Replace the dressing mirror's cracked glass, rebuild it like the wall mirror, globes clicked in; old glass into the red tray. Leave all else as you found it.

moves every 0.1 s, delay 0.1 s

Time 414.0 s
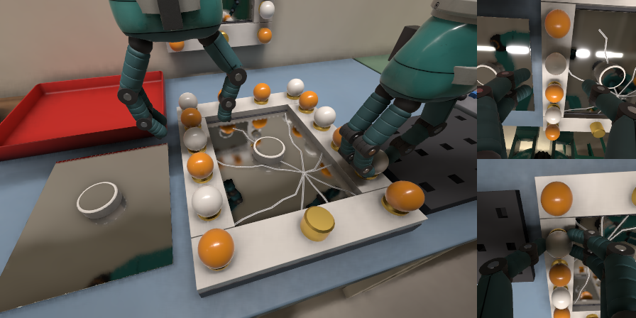C545 R543545294499600499404499473024t500481644i512520646m488522646e616486277 L485538303500600500597500526064t500541646i512460647m488460647e415470278 E491546

R500490499t500526487i500479492
Rt500525488i500480492
Rt500519492i500484495m500482494
R502500500i500485495
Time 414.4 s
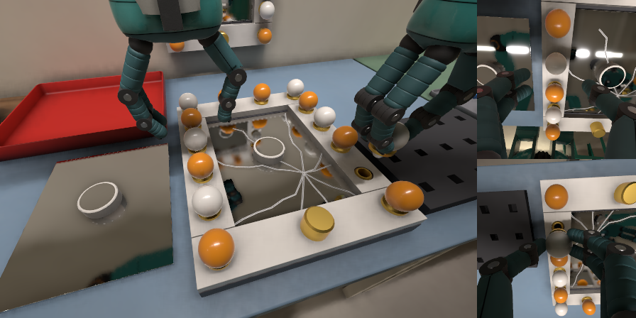C545 R543538294499600499404499473024t500481644i512520646m488522646e617482278 L485539303500600500597500526064t500541646i512460647m488460647e415471278 E491546

R510498499 L498499499
R522497497500500501500 L497499498500500501500
R538499495
R548502493499500501500e537466459
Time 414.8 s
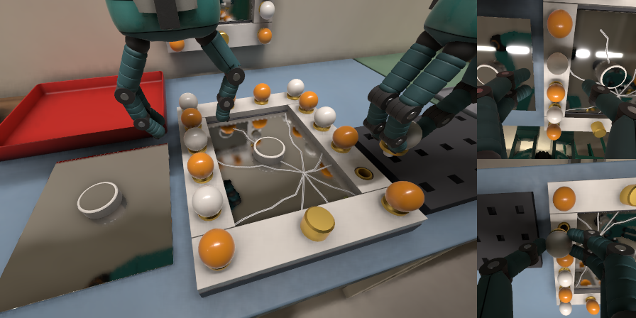C545 R548537293499600500404499473024t500480644i512521646m488522646e621479274 L484538302500600500597500526064t500541646i512460647m488460647e414470278 E491546

R541507494499500501500
R525511496
R511509498
R504503500
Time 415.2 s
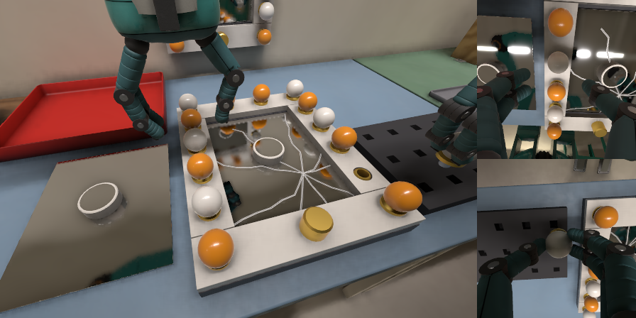C545 R564540291498600499404497473024t500480644i512521646m488522646e632469260 L484539302499600500597500526064t500541646i512460647m488460647e414470278 E491546

hold
hold
R499509499
R499518499
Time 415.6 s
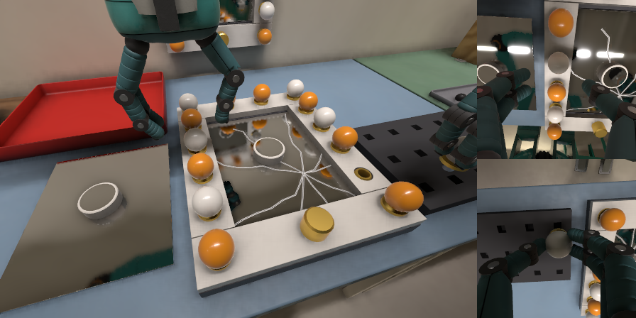C545 R565541291498600499404498473024t500480644i512521646m488522646e633469259 L484539302500600500597500526064t500541646i512460647m488460647e414470278 E491546

R499521500
R500518500501500501500
R500515499
R500512500
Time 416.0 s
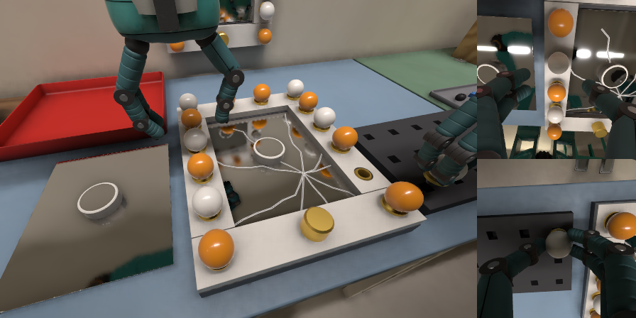C545 R565549290497600499404497473024t500480644i512521646m488522646e632474259 L484539302500600500597500526064t500541646i512460647m488460647e414470278 E491546

R500507500
hold
hold
R500501501t500514495i500488497m500486496
R500503501t500505499i500496499m500495499
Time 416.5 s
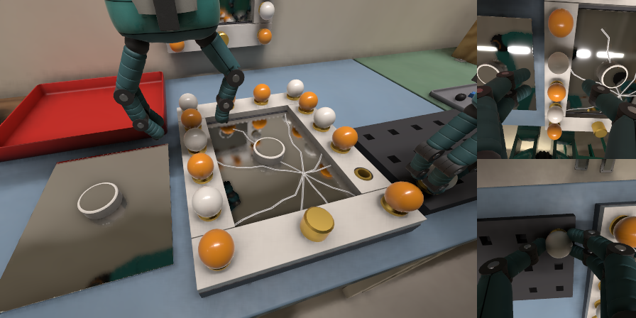C545 R565552290497600499404497473024t500480644i512521646m488522646e632476259 L484539302500600500597500526064t500541646i512460647m488460647e414470278 E491546

Rt500499500i500501500m500501500
Rt500498500i500502500m500502500
Rt500497500i500503500m500503500
R500498500t500497500i500504500m500504500
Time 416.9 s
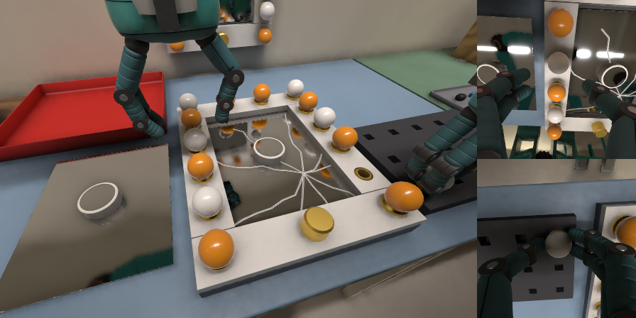C545 R565553290497600499404497473028t500478645i512522646m488524646e632476259 L484539302500600500597500526064t500541646i512460647m488460647e414470278 E491546

R500490500t500492500i500508500m500507500
R499481501t500492500
R493472504m500504500
R484469509500500499500
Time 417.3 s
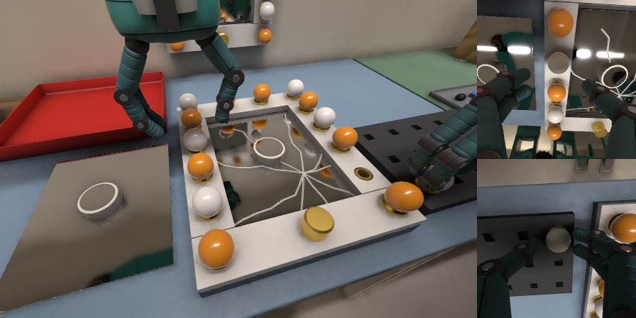C545 R564548291497600500404497473041t500471645i512529646m488529647e632474259 L484539302499600500597500526064t500541646i512460647m488460647e414470278 E491546

R472475517
R463486524500500499500
R458496527
R458501526501500499500
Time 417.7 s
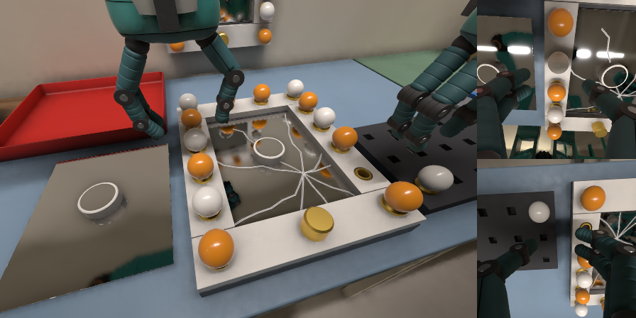C545 R551538299498600500404498473045t500468645i512531646m488531647e620480274 L484539302499600500597501526064t500541646i512460647m488460647e415470278 E491546

R467505520
R478507513
R490505506
R497502502
